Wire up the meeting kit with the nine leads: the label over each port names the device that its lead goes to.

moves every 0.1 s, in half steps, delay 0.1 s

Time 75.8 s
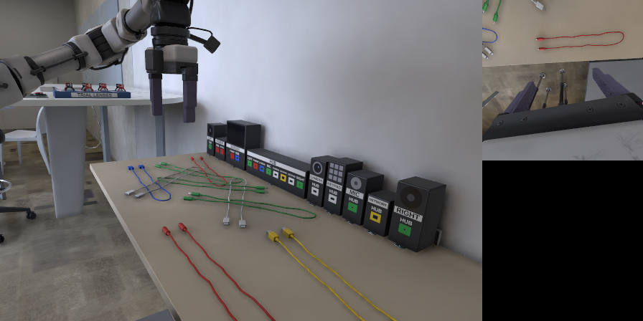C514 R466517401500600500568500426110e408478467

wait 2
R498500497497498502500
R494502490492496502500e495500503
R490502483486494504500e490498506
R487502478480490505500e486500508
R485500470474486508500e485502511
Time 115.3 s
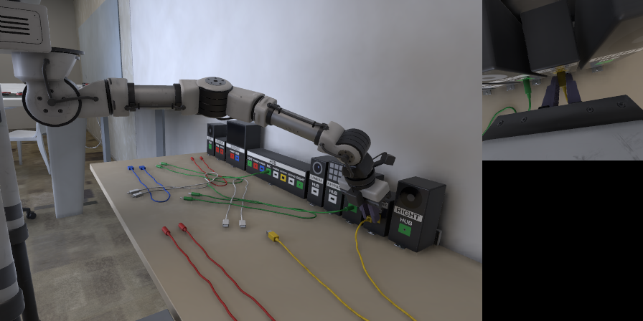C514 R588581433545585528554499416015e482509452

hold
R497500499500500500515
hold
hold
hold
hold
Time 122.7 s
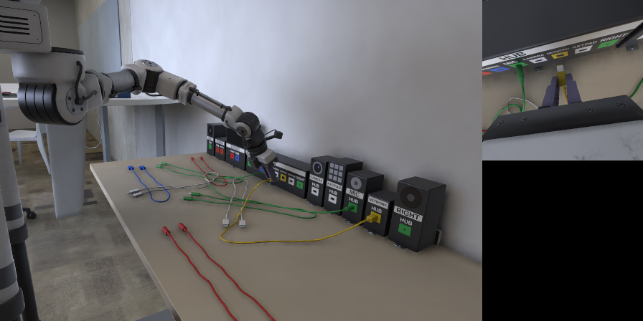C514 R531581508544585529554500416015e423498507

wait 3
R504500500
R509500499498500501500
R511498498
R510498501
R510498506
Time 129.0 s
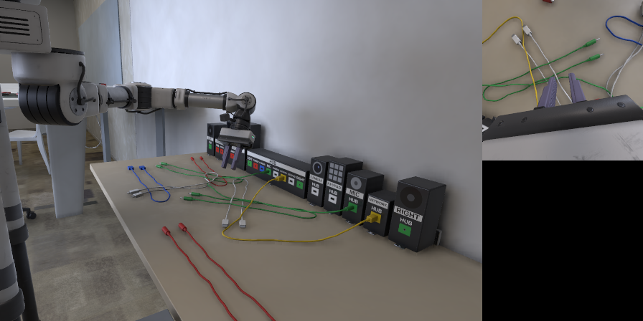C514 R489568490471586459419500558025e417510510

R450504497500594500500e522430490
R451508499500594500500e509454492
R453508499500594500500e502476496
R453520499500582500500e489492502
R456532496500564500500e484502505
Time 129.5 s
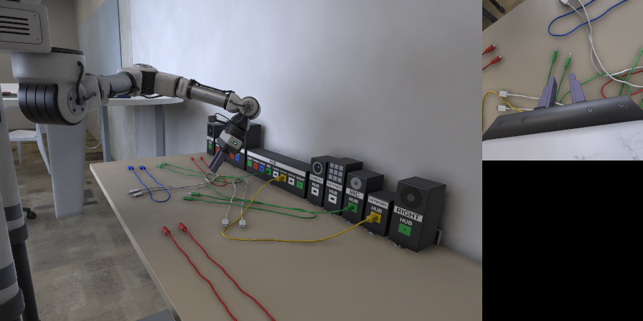C514 R476570489450586496491499600025e419499508

R466540497498540501500e482508506
R483540498
R494528501500502500500
R500512500
R500502500
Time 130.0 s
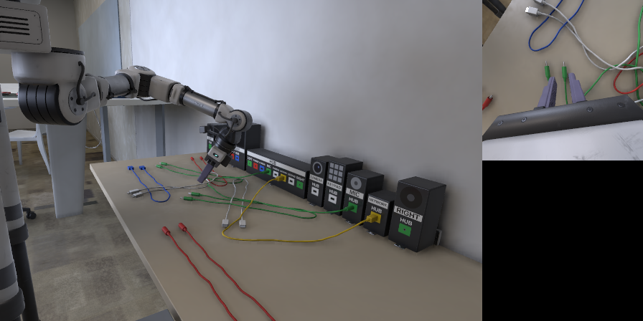C514 R470579488450586508516500599025e417502509

hold
hold
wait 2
R494510501
R489522504
R484536505
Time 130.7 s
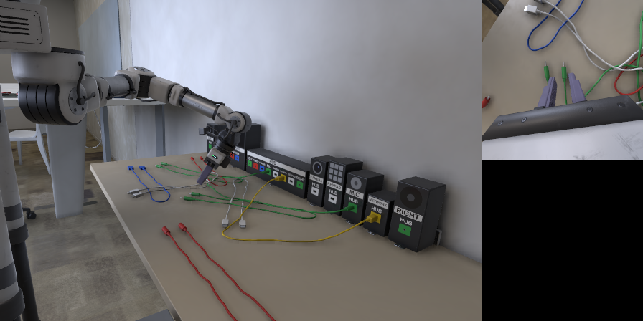C514 R469581489450586508515500599025e416503510

R484542505499500498500
R488540503e490514503
R492532502
R496522500
R497516499
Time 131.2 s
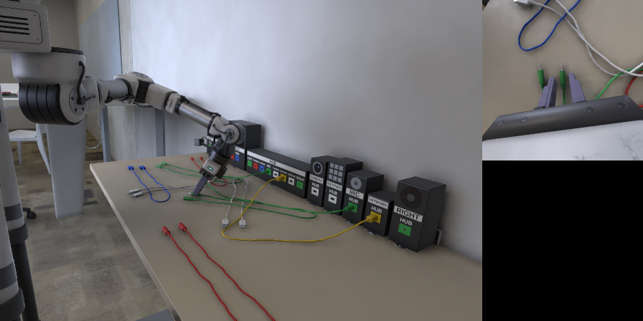C514 R466590489451587508515500599025e414508510

R500508500
hold
R500500500
hold
R500500500500500500475
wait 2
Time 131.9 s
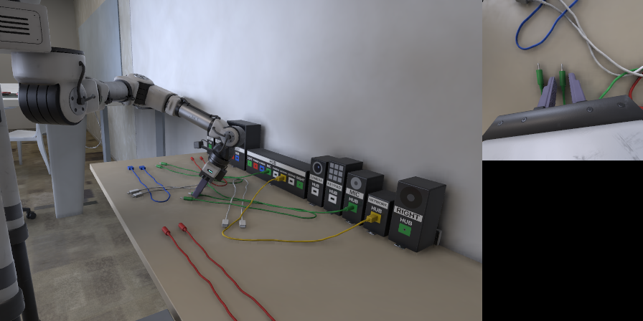C514 R466591489451587508515500599023e414508510

hold
hold
hold
R500496500
R500472500
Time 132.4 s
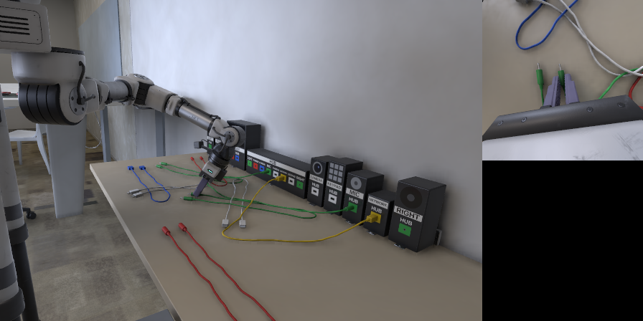C514 R466591489451587508515500599011e414508510

R502444499500496500500
R507422496500474500500e490462499
R515416494500450500500e492464498
R528432488498430501500e495478499
R537456483499416503500e502496499
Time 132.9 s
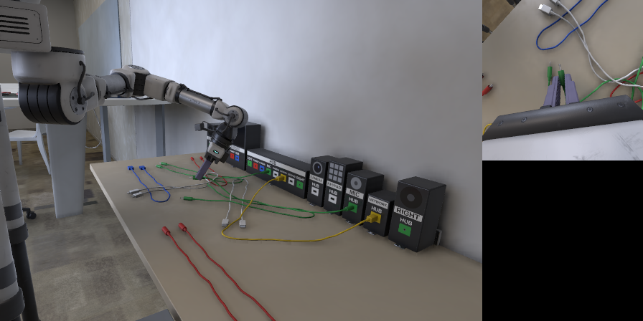C514 R469573488451587492483500599011e412501510

R546474483501410502500e498506501
R550484483500410500500e492508502
R553490483500410500500e488504503
R556492486500410500500e483502503
R559496486500410500500e477506504
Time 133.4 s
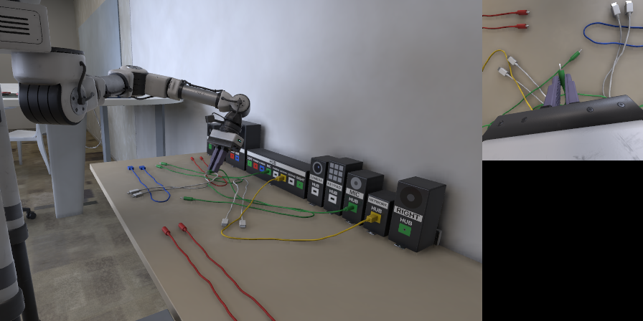C514 R482568484472586458416500555010e410502510

R559498486500408500500e468506505
R558500489500408500500e467496503
R559500494500410500500e466486501
R560502495500410500500e468482500
R560504495500408500500e476472498
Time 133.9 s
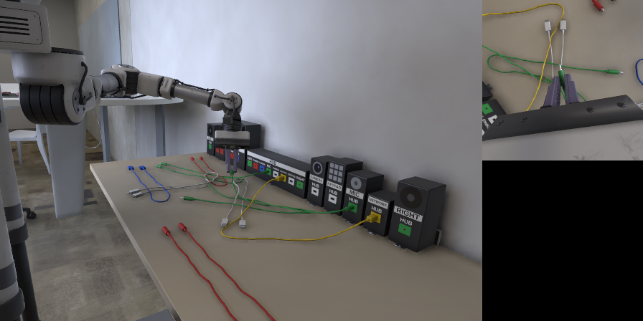C514 R498568481512586451403500475010e403500511

R559504498500408500500e483458494
R556504500502408499500e499436487
R555506503502410499500e519414477
R553506504502412499500e548394463
R544504504500426500500e562392452
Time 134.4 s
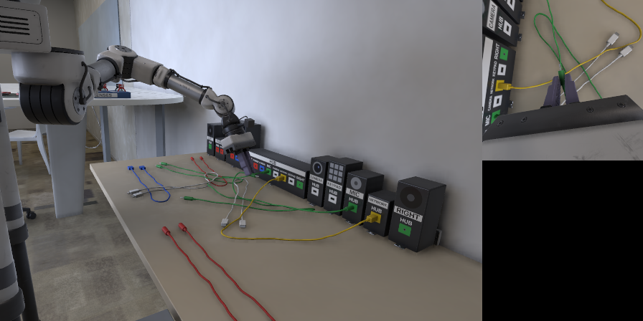C514 R513570482545586476452500412010e406482506

R534502506500440500500e567400445
R527502507500448500500e562426448
R526502506500450500500e549460465
R528504505500448500500e540490481
R528504505500446500500e535510496
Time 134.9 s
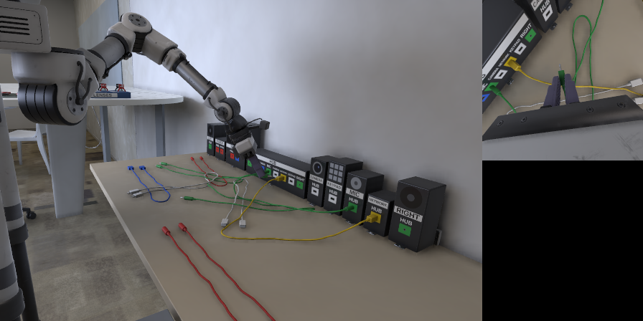C514 R521570483551586500499500400010e420466496

R531506505502444499500e530538512
R545512511502434499500e542574524
R563520517502424499500e563608526
R569532523502444499500e568602514
R566544526502474499500e559572498
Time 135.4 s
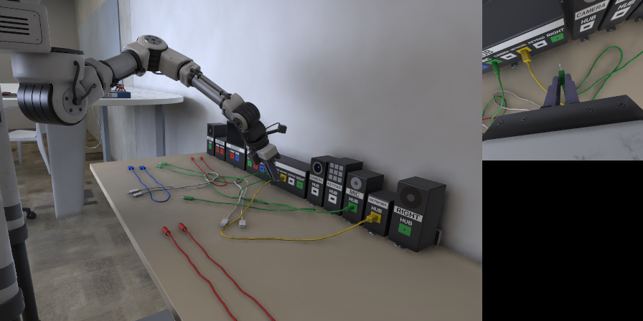C514 R534575486544586527552500415010e433485500

R549540525e540544493
R531528517499500498500e523528496
R515512510
hold
hold
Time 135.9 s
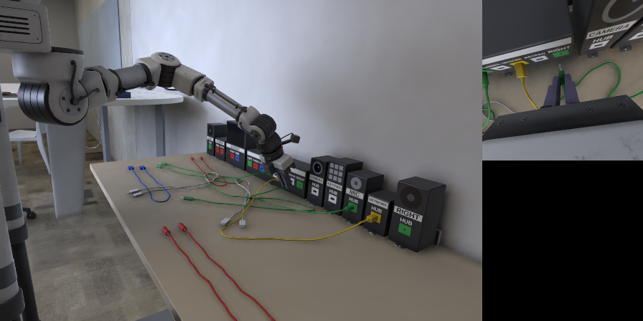C514 R542581490543585528554500416010e439492499

hold
hold
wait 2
R502500499
R506500499
R510500497500498500500
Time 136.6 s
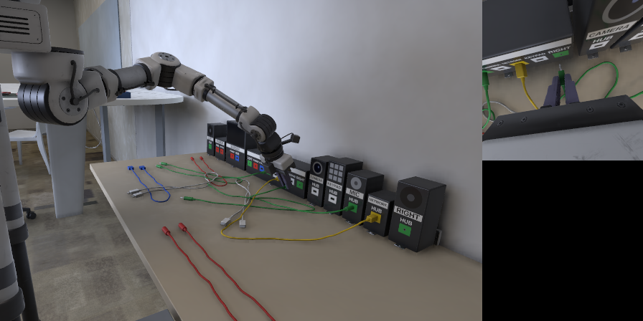C514 R542581490544585528554500416010e439492499

R512500497
R512500500
R509498504
R508498507
R510500506
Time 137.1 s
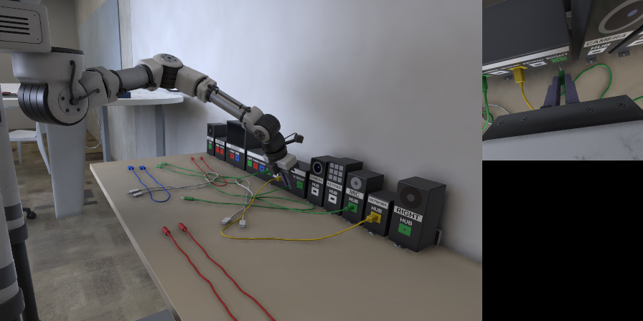C514 R545581491543586529555500417010e441493498

R510502506
R511500507
R511500507
R510498506
R511498507
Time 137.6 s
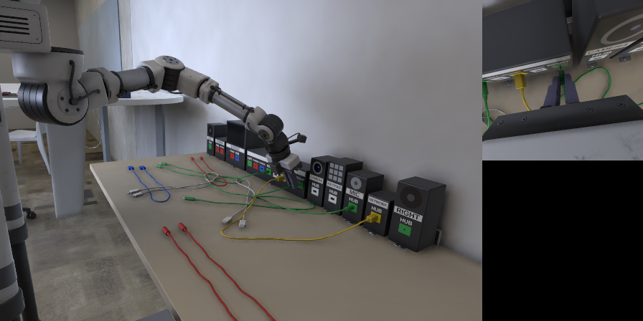C514 R547581492543586528555500417010e443495498

R512500509500500500500
R512500509
R515500510e510500494
R516500512
R515500510
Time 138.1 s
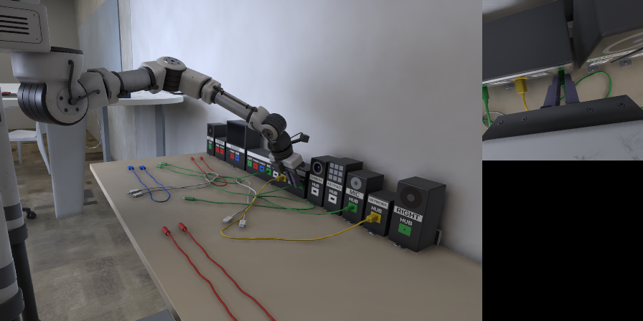C514 R549581493542586528555500416010e444495497

R519500512
R522500515
R501502502501500497500
hold
hold
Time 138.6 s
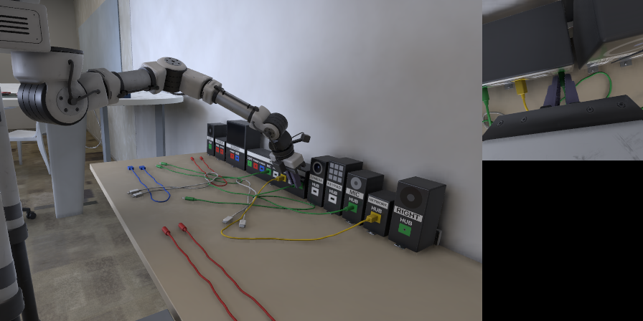C514 R550581493542586528555500416011e444496497

R500500500
hold
hold
R500498500501500497500
hold
hold
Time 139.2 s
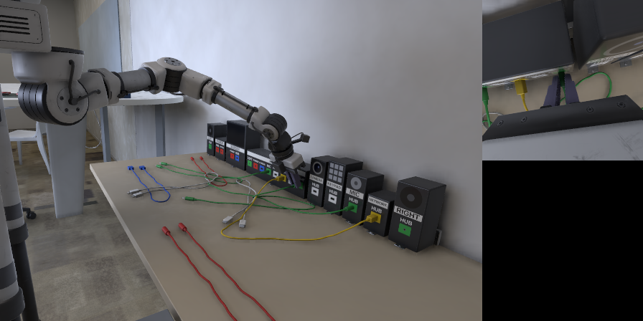C514 R550581493543586528555500416011e444496497

R500498500502500499511
hold
hold
hold
R497496499
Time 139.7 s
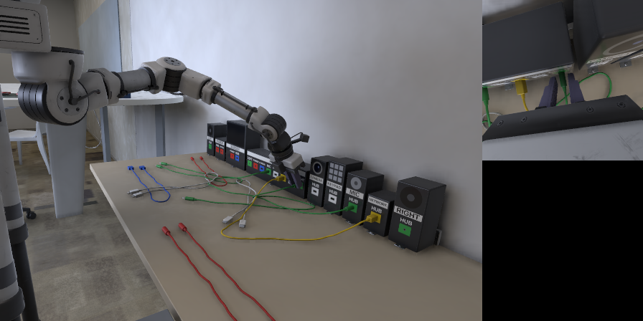C514 R549581493543586528555500416022e444496497

R490478494
R476456486500502500500e479462503
R456446479500512500500e456450512
R439452478498528501500e431452521
R437468479498556501500e411468531
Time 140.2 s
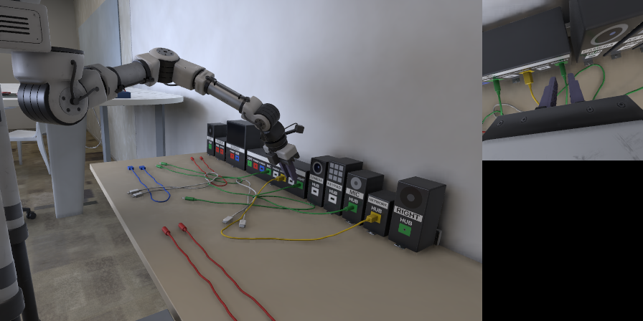C514 R541571489546586524547500411022e434486500

R443484478498578501500e409494534
R450492478498586501500e413516534
R456496479500584500500e425548534
R456498479500586500500e430598538
R451498480498588501500e438626533
